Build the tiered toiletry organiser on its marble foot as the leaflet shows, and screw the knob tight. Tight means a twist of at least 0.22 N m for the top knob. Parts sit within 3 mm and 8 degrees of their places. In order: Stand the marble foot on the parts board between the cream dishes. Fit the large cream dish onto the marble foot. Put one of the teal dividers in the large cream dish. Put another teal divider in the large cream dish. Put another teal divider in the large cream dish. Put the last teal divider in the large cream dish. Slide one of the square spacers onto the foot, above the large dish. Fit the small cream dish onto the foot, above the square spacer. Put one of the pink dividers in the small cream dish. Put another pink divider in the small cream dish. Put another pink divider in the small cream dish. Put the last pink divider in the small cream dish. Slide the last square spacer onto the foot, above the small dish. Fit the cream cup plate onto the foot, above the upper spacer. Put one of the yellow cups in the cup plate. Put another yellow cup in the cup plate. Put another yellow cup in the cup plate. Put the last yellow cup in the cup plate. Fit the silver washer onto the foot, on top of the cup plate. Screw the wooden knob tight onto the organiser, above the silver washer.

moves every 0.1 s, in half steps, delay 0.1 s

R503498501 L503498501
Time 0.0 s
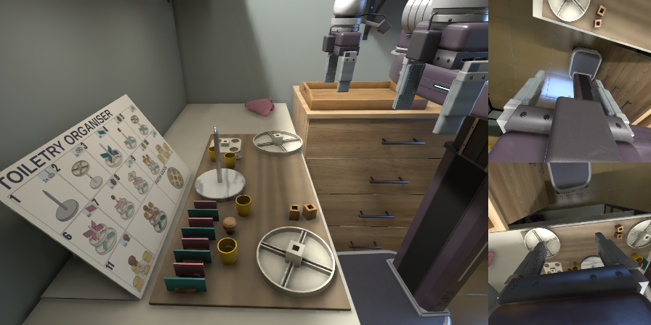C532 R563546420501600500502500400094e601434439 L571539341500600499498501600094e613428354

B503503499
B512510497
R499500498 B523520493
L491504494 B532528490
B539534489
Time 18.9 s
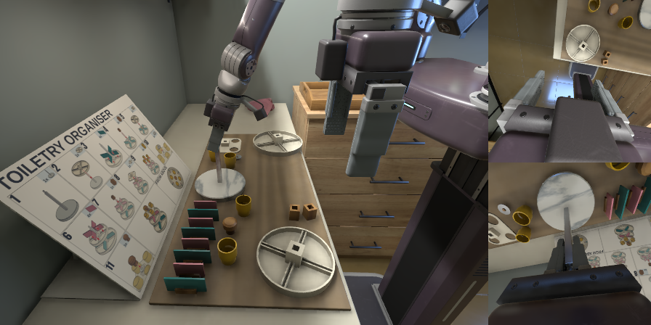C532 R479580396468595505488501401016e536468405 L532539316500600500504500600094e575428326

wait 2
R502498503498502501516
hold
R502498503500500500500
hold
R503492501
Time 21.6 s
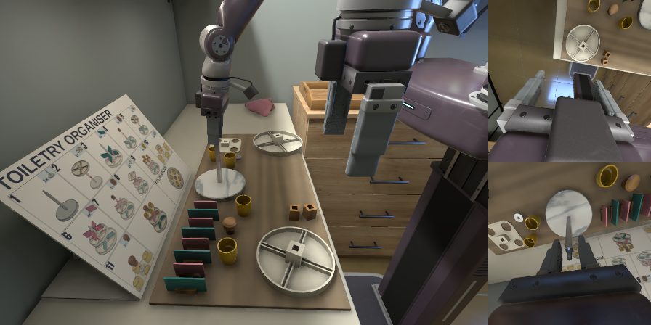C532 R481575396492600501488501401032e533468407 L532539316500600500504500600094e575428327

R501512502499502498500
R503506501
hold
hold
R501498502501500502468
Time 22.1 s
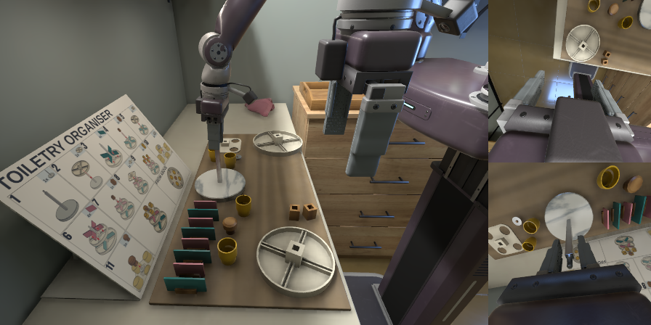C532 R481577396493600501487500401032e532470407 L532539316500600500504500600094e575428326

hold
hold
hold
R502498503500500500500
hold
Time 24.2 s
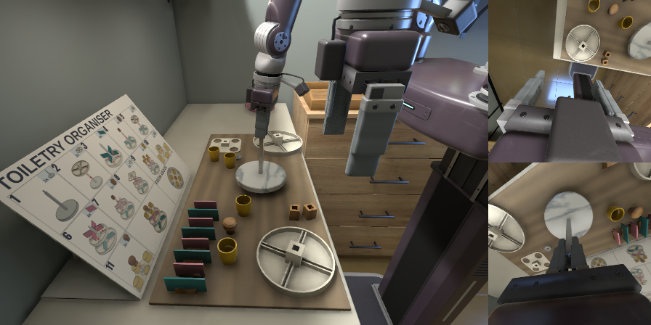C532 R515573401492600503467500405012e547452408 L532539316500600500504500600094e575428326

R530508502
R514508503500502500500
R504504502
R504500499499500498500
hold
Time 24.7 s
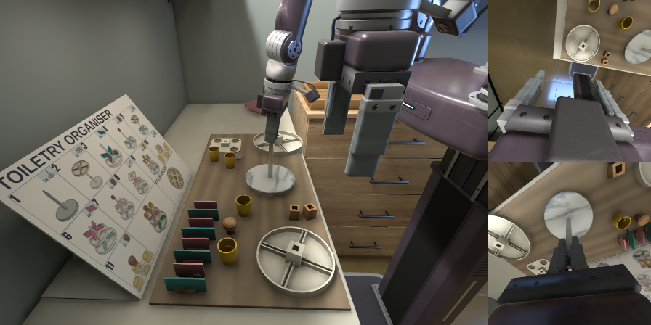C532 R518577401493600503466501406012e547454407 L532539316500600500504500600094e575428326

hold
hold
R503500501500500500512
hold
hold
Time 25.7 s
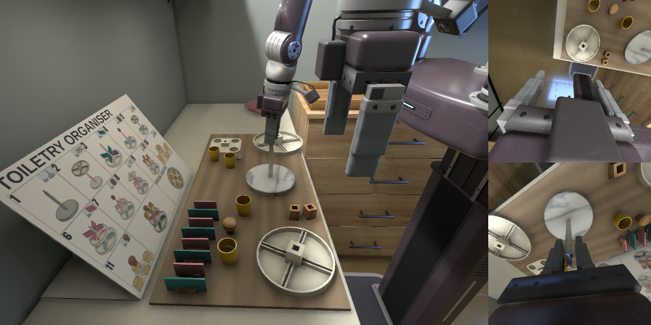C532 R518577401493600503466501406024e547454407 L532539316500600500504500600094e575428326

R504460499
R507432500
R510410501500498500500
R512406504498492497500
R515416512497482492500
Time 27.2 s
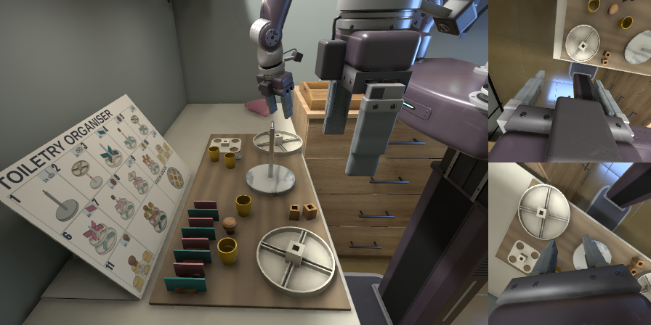C532 R530572434526593528576498435050e542455420 L532539316500600500504500600094e575428326

R509560580529426486500
R508558578529426490500
R505556576530426495500
R504554572531428499500e483576499
R502548561527438501500e493574507 Le498498501
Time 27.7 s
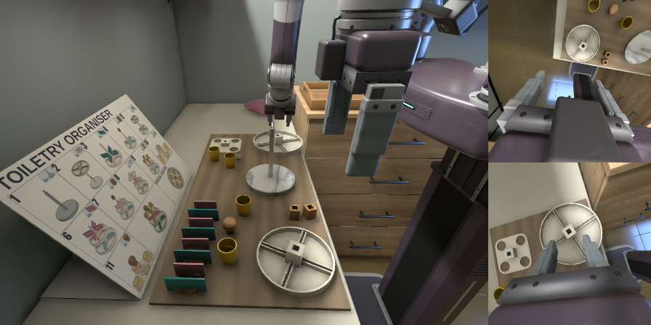C532 R532588456503579562600498498050e536473420 L532539316500600500504500600094e575428326

R499540546521448503500e502566513 Le496500501
R501526531515462505500
R501516516508478504500
R503506508504490502500
R504502502501496502500
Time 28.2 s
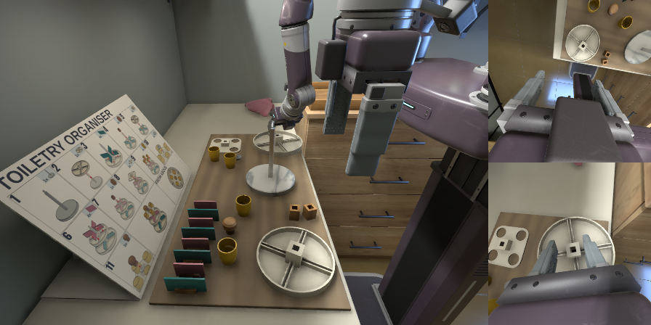C532 R531595463483571568596498527050e536484423 L532539316500600499504500600094e575428326

R503500501
hold
hold
hold
R503508498
R503516498
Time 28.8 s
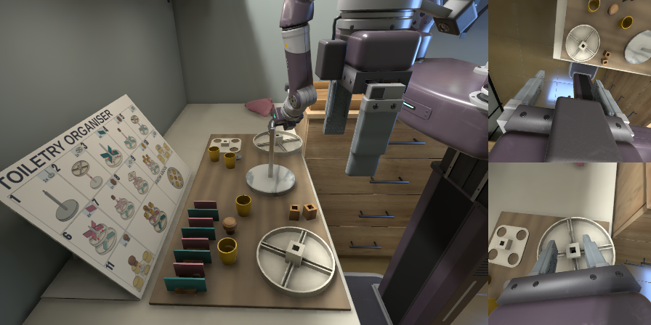C532 R532596463482571568596499527050e536486423 L532539316500600499504501600094e575428326

R504524499
R503530501
R503528501
R502522499
R502514499
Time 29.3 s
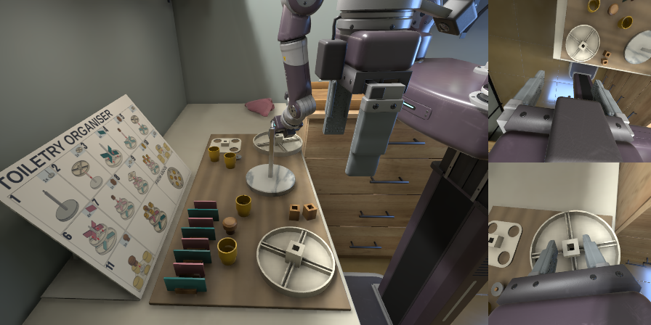C532 R532603463482571568596498527050e535493423 L532539316500600499504501600094e575428326

R503508501
hold
hold
R502498499500500500460
R502498499500500500460
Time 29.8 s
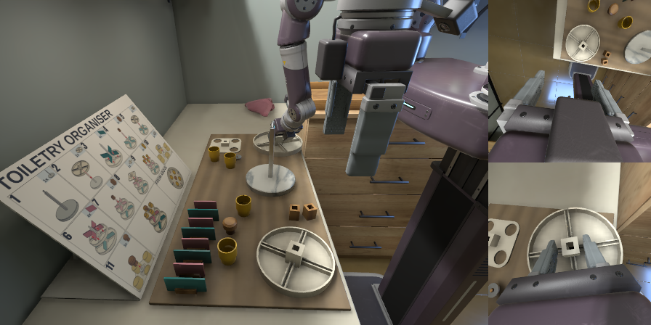C532 R532604463482571568596498527041e535494423 L532539316500600499504501600094e575428326

R503498501500500500460
R501500502
hold
hold
R500484500501498502500
R501464497501494502500
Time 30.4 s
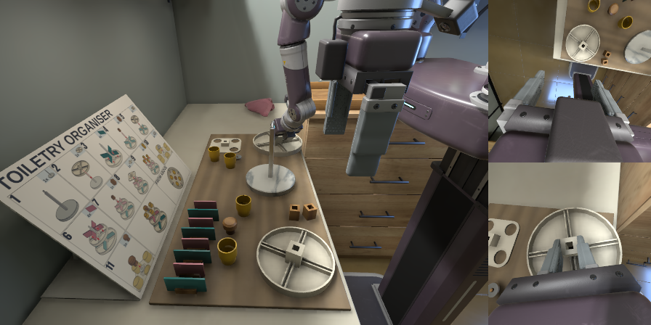C532 R532603463481571568596499528030e535493423 L532539316500600499504501600094e575428326

R496438483500486500500
R491418465500476500500
R488408453500472500500
R486408447501470502500
R487410444503468501500
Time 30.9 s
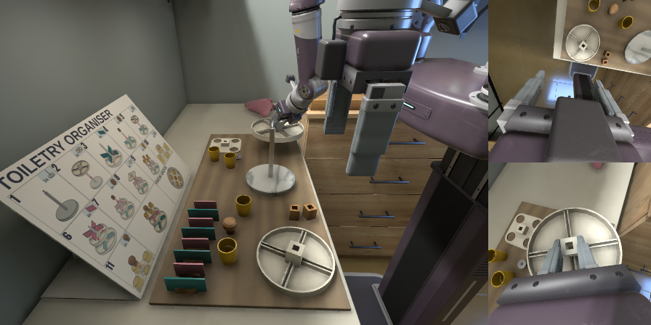C532 R529582453467571562588499548030e543472416 L532539316500600499504501600094e575428326

R486410442502468499500
R486410442500470500500
R486410442500470500500
R484414436501468502500
R484420429501468502500
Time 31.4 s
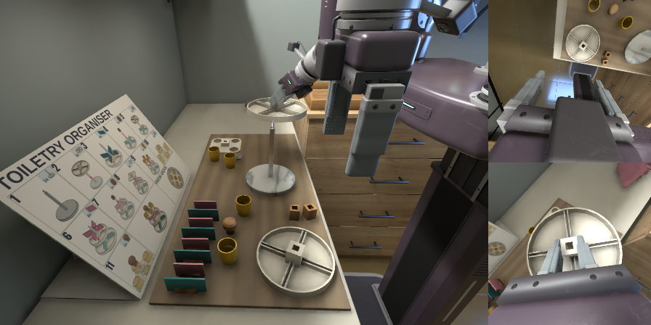C532 R525558437450571549569499572030e561448410 L532539316500600499504501600094e575428326

R484432417500466500500
R482446407500464500500
R479468399500466500500
R479490399500470500500
R483510413500474500500
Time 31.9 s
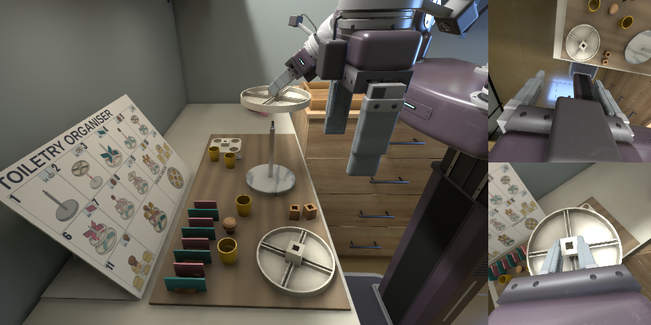C532 R519546412437571532544498590030e572439404 L532539316500600499504501600094e575428326

R487524432500480500500
R494526461498488501500
R499520484497494499500
R502510496
hold
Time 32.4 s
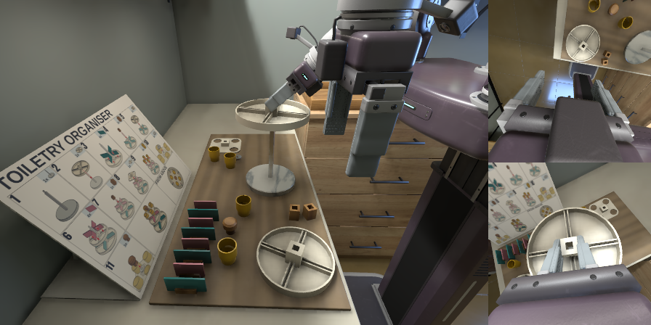C532 R517552402435571525535499594030e569444398 L532539316500600500504500600094e575428326

hold
hold
R503508501
R504518502e485516488
R504518502e485516488
R503516501e489514491
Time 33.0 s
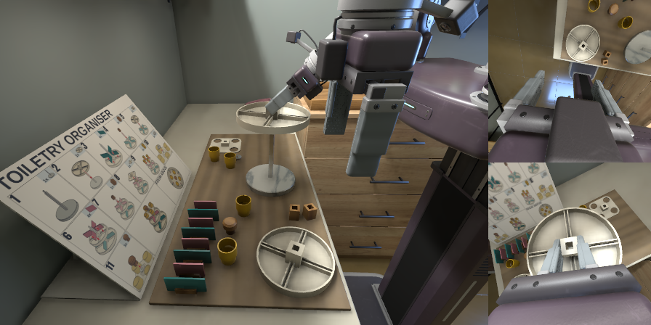C532 R518555402435571525535499594030e567446396 L532539316500600500504500600094e575428326

R504520502e486518490
R504524502
R503532501
R500540500
R501550502
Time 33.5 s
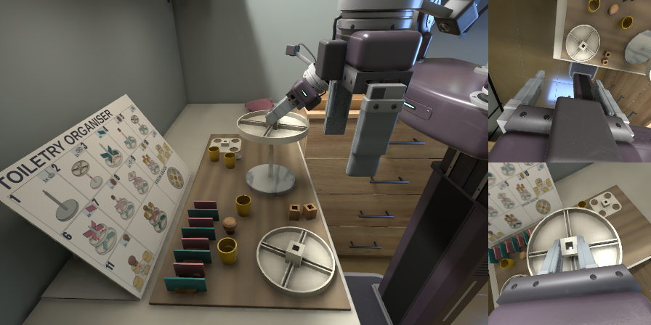C532 R518563402435571525535498594030e562454392 L532539316500600499504500600094e575428326

R501560502
R501570502
R501576502
R501580502
R501580502
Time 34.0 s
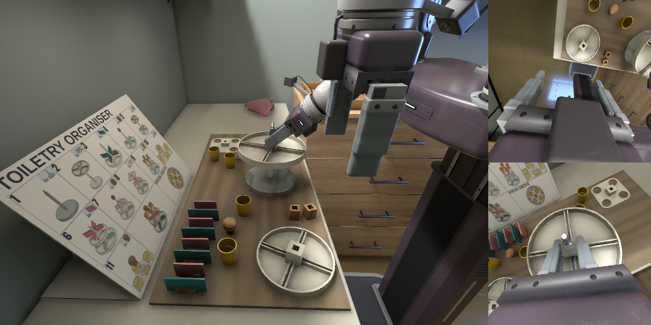C532 R518582402435571526535498594030e554474385 L532539316500600500504500600094e575428326

R501568502
R501552502
R501536502
R501528502
R501518502
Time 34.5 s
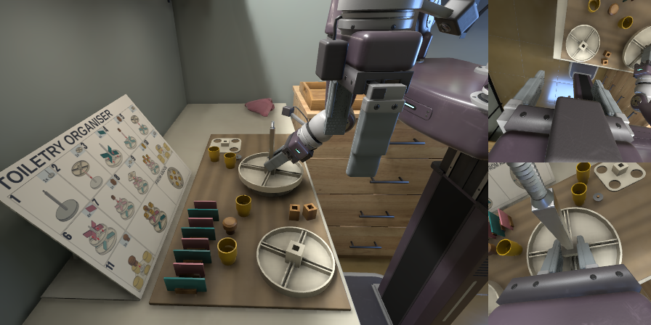C532 R518598402435571526535498594030e551489383 L532539316500600500504500600094e575428326

R501510502
hold
hold
hold
R501502502500500500512
hold
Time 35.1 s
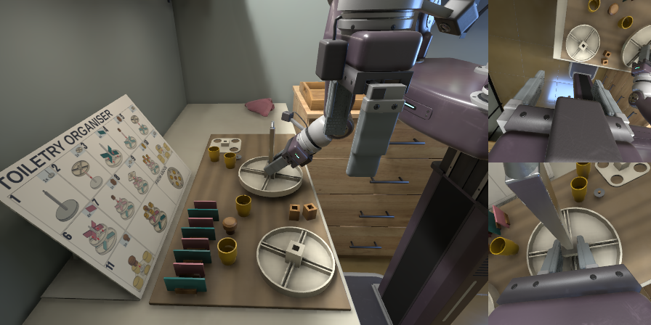C532 R518600402435571525535498594030e551490383 L532539316500600500504500600094e575428326

hold
hold
R507492500 L497502507500500500460
R518482495 L489512512500500500460
R533466492496510493500 L473526525500500500460
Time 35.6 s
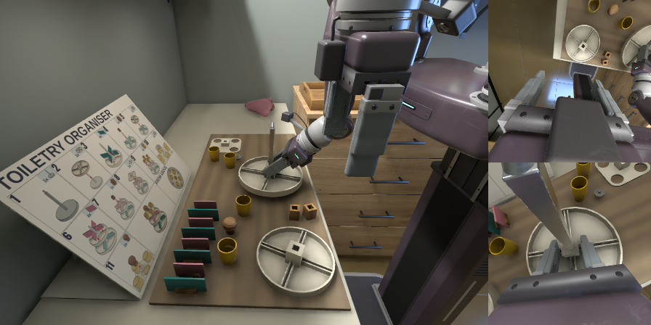C532 R518599402435571526535498594042e552488382 L531540317500600500504500600064e573429326

R551446493492528484500 L456540539500500500470
R557430503490540478500 L445552548
R551418516485546474500 L439558552
R536418536482548473500 L435558555
R515424559482548476500 L436558556
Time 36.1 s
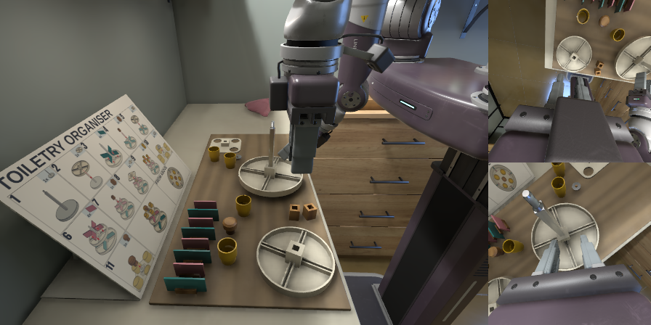C532 R531581403457584534562499579042e559461387 L517553328501600499504501600024e552439331

R499434575482546480500 L436558556
R493444584482544483500 L435558555
R490456590480544484500 L437558553
R486468595478544485500 L437558553
R484482596478542488500 L437558553
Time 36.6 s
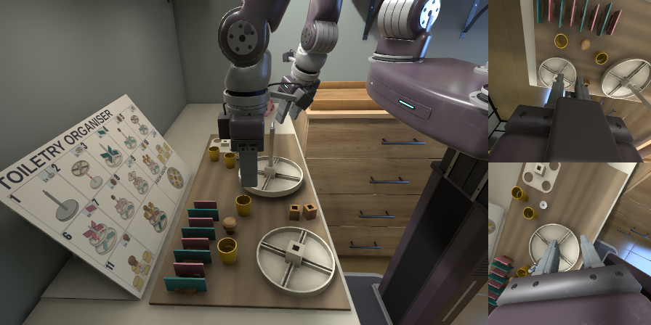C532 R530566423486595528588499547042e554443414 L499569342502600499504501600024e535457340

R483490598477540491500 L437560553
R483494595478540493500 L438560551
R482498593478540495500 L441562548
R483498583480536499500 L451560542
R483496569483528499500 L465554530
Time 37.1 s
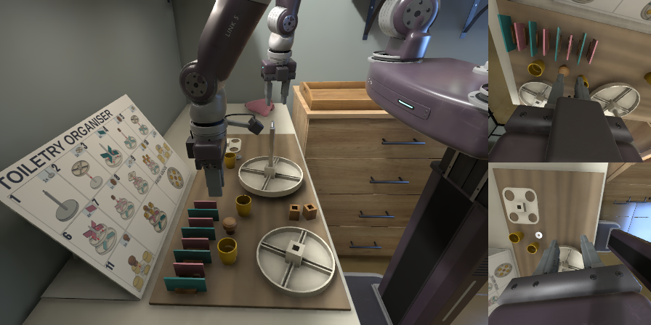C532 R525565449500600508599499510042e550443440 L481587356502600499504501600024e525479348

R487496549488520500500 L478542517
R494498530494514502500 L490530507
R498496516498508501500 L497516499
L501506497
R502498499 L502500499501498502500
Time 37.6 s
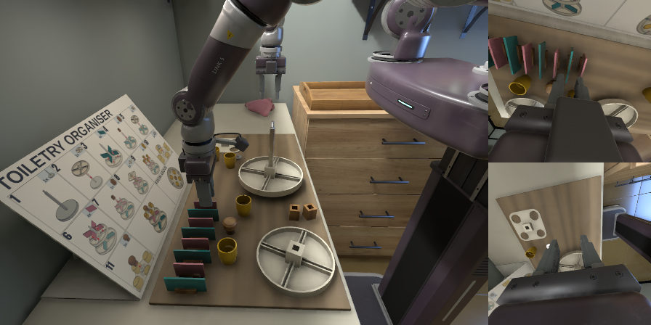C532 R522565459501600499600499496042e551444447 L477596359501600499504501600024e522488350

R502498499500500500500 L502498499
R502498499
hold
hold
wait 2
R502498496 L503496498
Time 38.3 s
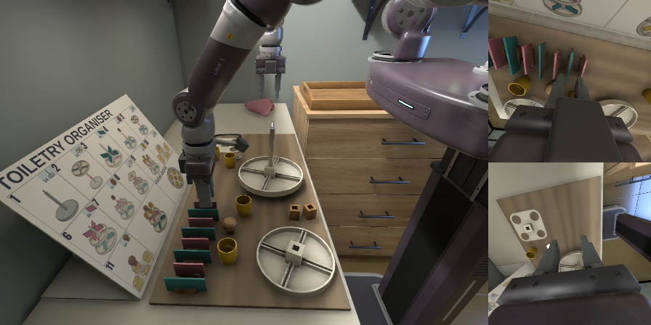C532 R522565459501600499600499496042e551445447 L477596359500600500504500600024e523487350

hold
R502498496
hold
hold
L502506496
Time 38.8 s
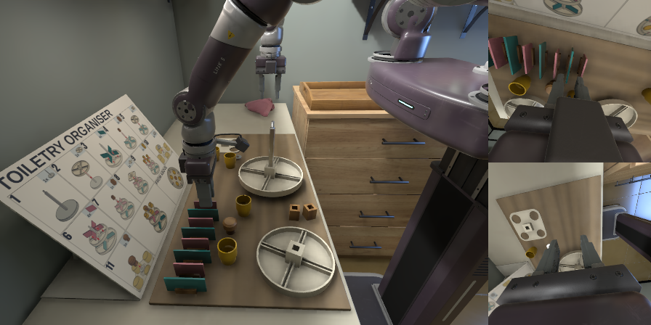C532 R522565459501600499600499496042e551444447 L477596359500600500504500600024e523487350

L501514494
L501524494
L502530496
L502528499
L503522498
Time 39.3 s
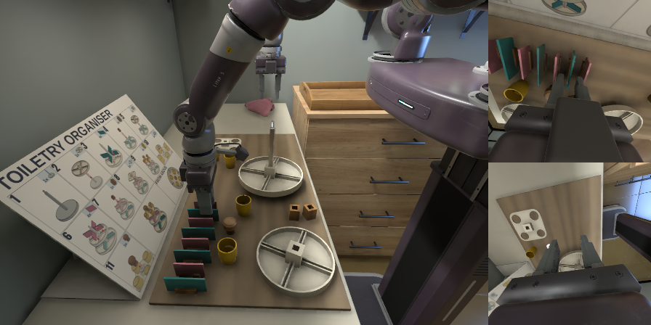C532 R522565459501600499600499496042e551444447 L477603359501600500504500600024e522493349

L502514499
L502508499
hold
hold
L503500498500500500476
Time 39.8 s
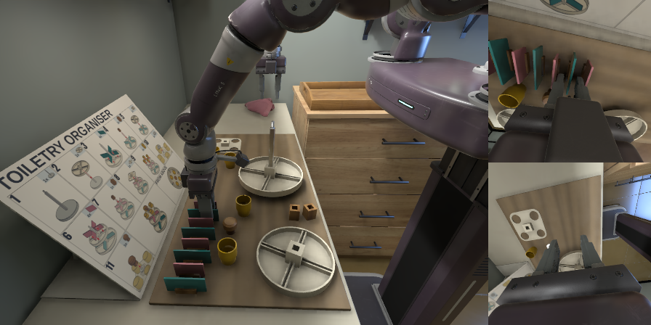C532 R522565459501600499600499496042e551444447 L476605359500600500504500600024e521495349

hold
L502498499
hold
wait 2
L502482499
L504464499500502500500
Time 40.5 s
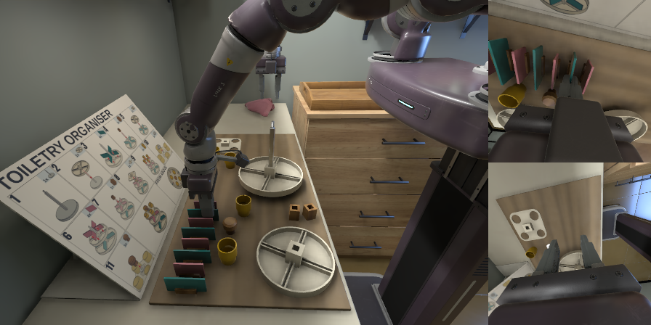C532 R522565459501600499600499496042e551444447 L477605359501600499504500600003e521494349

L508438502500506500500
L517418503500508500500
L540416510500510500500
L563428519499514498500
L584454526499514498500
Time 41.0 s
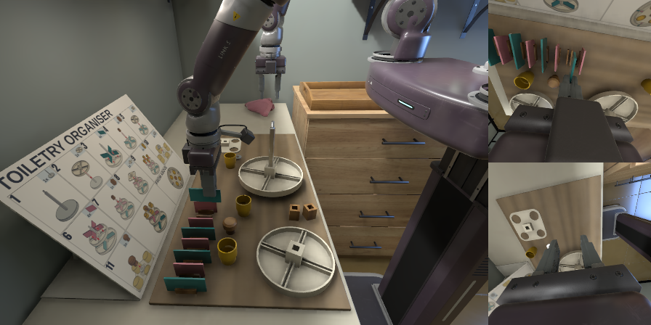C532 R522565459501600499600499496042e551444447 L482586361499600500511500599003e528473351

L595478531501512497500
L599496531501510497500
L600504532499510498500
L600508532499510498500
L600508535501510497500
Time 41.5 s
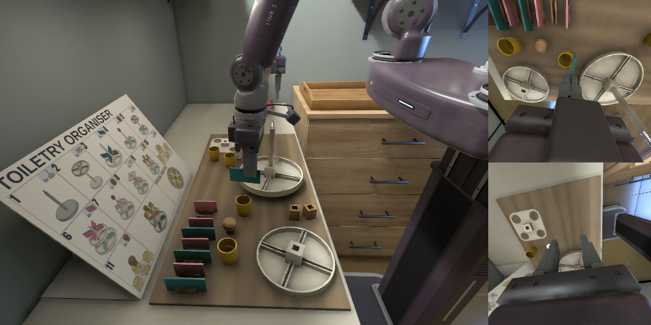C532 R522565459501600499600499496042e551445447 L508583370499600499522501598003e538463359

L597508542501510497500
L592510549501512497500
L577512562502512499500
L558516570502510499500
L539526563502508499500
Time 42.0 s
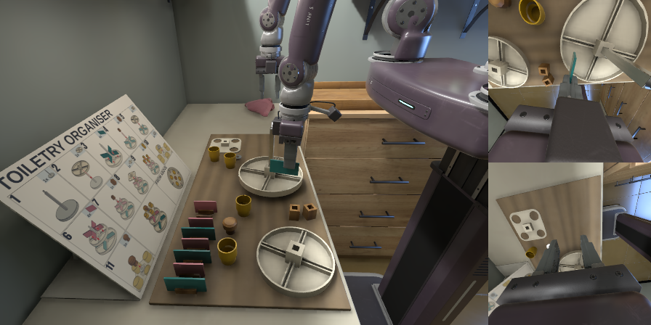C532 R522565459501600499600499496042e551445446 L531586384500600499532501595003e549463373

L524534547
L512532526502502499500
L505524508
L503512501
hold
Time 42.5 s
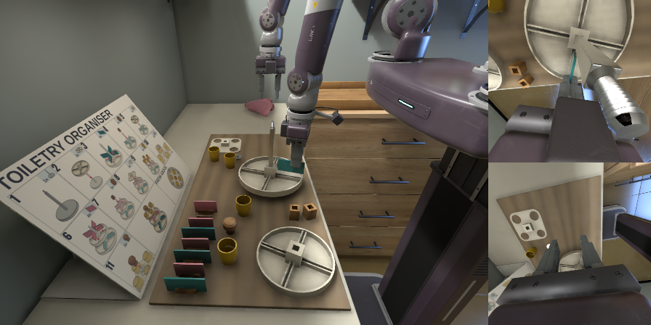C532 R522565459501600499600499496042e551445446 L535594393501600499534500594003e549470380

hold
L498504501
L492508503
L494510502
L499512498
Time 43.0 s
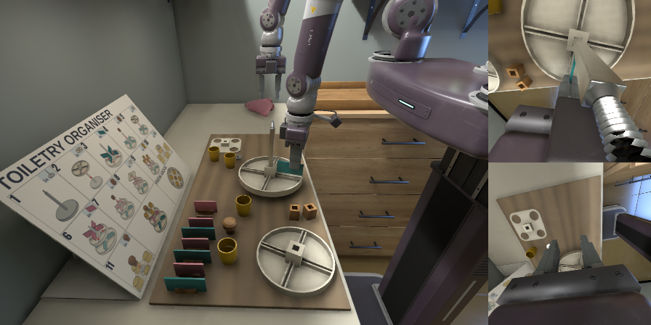C532 R522565459501600499600499496042e551445446 L534595394501600499534500594003e548472380

L502514499501500502500
L504516499
L503512501
L500506500500498500500
L502502499
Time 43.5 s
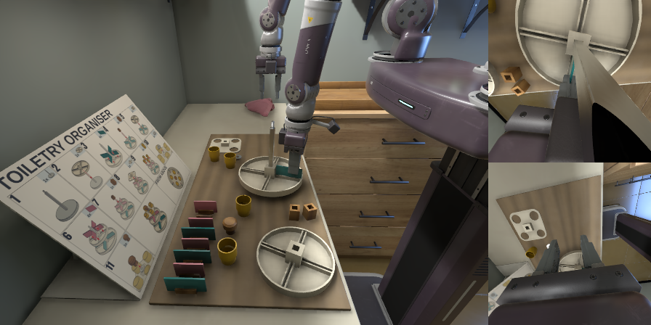C532 R522565459501600499600499496042e551445446 L533599394500600500534500594003e548475381

hold
hold
hold
L502498499500500500513
hold
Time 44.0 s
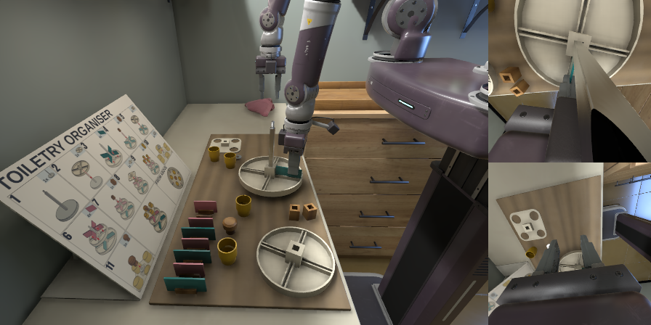C532 R522565459501600499600499496042e551445446 L534599394500600499534500594016e548475381

hold
hold
L502490496
L502476496
L502456492501496502500
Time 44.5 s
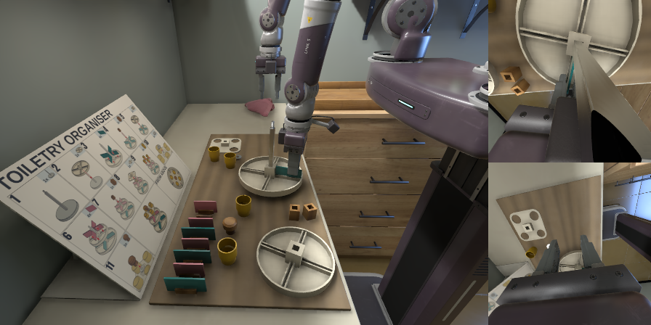C532 R522565459501600499600499496042e551445446 L534597394500600499534500594016e548473381

L500434481500492500500
L494440461500492500508
L487464437500492500500
L471488423500490500500
L447504420499488498500
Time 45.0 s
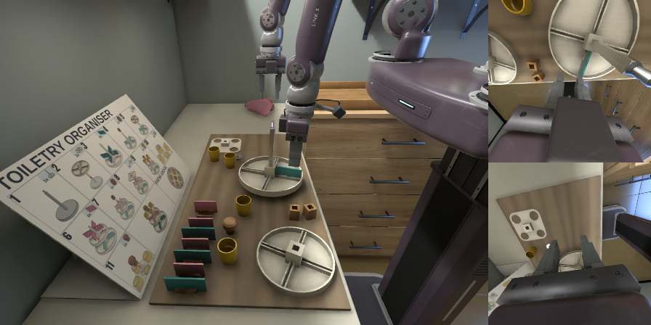C532 R522564459501600499600499496042e551445446 L530586382500600500526500597024e547462370

L429512425497490499500
L419516431498490501500
L413516437499490503500
L413514440498490501500
L412514443498490501500
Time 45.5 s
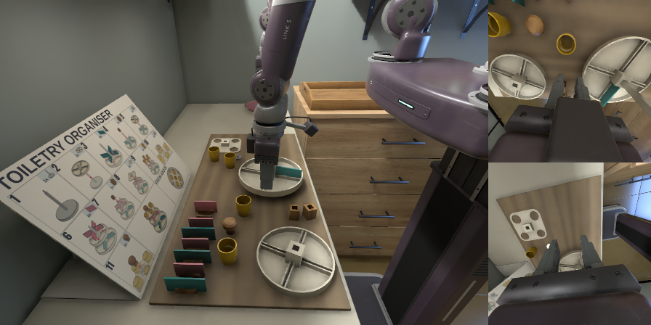C532 R522565459501600499600499496042e551445447 L508590364501600500517500599024e534468355

L411516441498490501500
L411516441499490503500
L412516443499490503500
L421514449499490503500
L435512456499492503500
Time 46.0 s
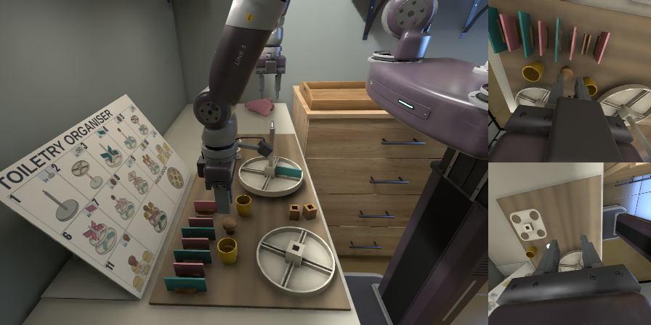C532 R522565458501600499600499496042e551444447 L484594349501600500507500600024e524480343

L452510467
L469506478498496501500
L482502488
hold
hold
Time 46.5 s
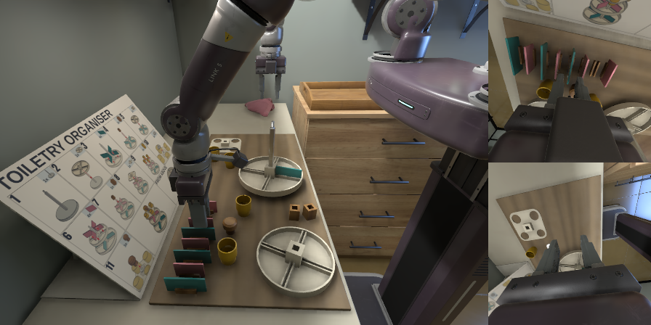C532 R522565458501600499600499496042e551444447 L476596344500600499504501600024e522486340

hold
L502512499
L502524499
L502532499501500502500
L502534499
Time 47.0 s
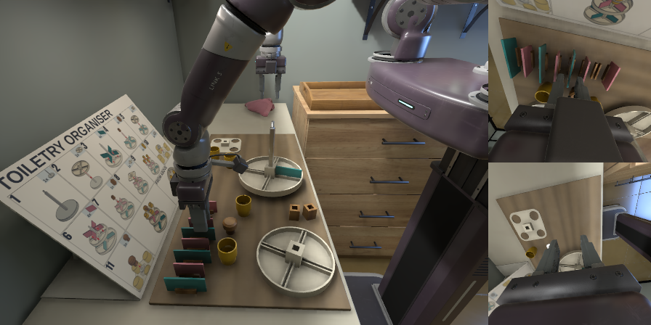C532 R522565458501600499600499496042e551444447 L476601344500600499504501600024e521490340

L502526499
L503516498
hold
hold
hold
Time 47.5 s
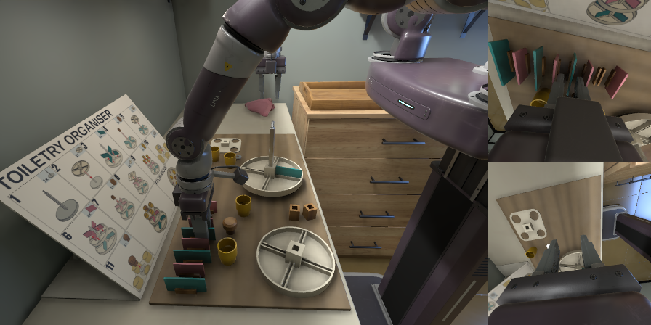C532 R522565458501600499600499496042e551444447 L476605343500600500504500600024e520494340

L502498499500500500476
hold
hold
hold
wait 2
L502484499
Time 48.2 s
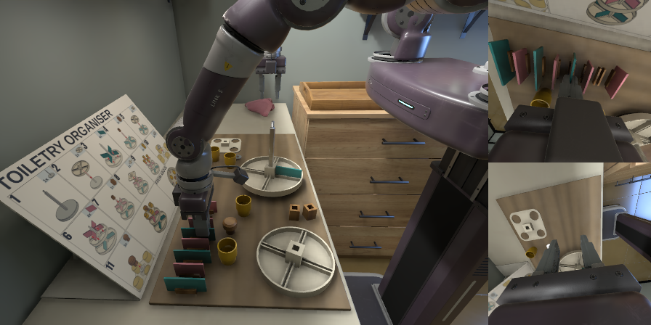C532 R522565459501600499600499496042e551444447 L476605343500600499504501600003e520494340

L503468501500506500500
L505444504500528500500
L510426508500550500500
L517426515500566500500
L526440526499574498500
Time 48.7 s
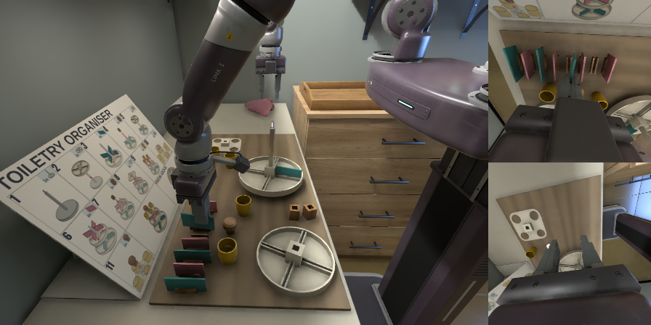C532 R522565458501600499600499496042e551444447 L477592345499600500530501595003e524480341

L537460538499578498500
L548478547499578498500
L557496558500576500500
L565512565502574499500
Re499502503 L567518569502574499500e512494552
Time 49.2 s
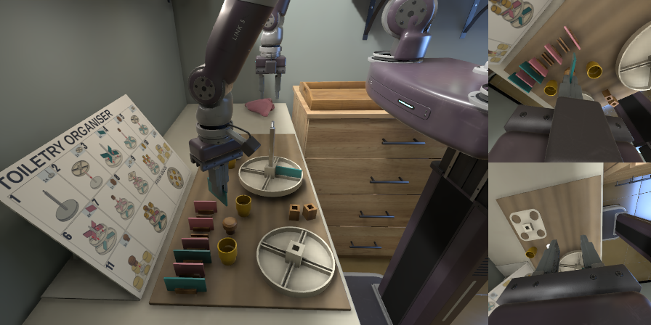C532 R522565459501600499600499496042e551445447 L489586358499600499586501550003e530471350

L568522570500572500500
L567524569500570500500
L563520564502566499500
L555518555502556499500
L543514544500544500500
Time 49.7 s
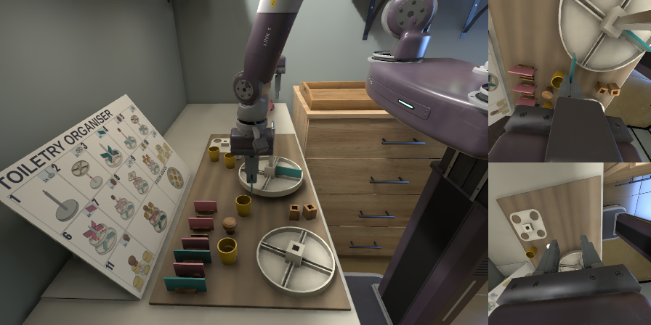C532 R522565459501600499600499496042e551445446 L506592377499600500599500486003e535472365

L530510528500530500500
L520504516502518499500
L509500506502508499500
hold
hold
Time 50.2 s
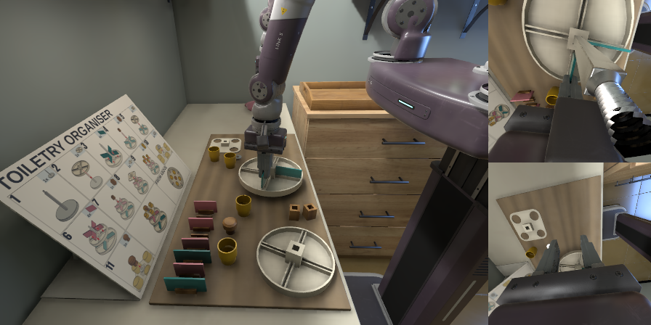C532 R522565459501600499600499496042e551445446 L512594383500600500594500466003e537473369

hold
L505504504
L505508508
L503510505
L503510501
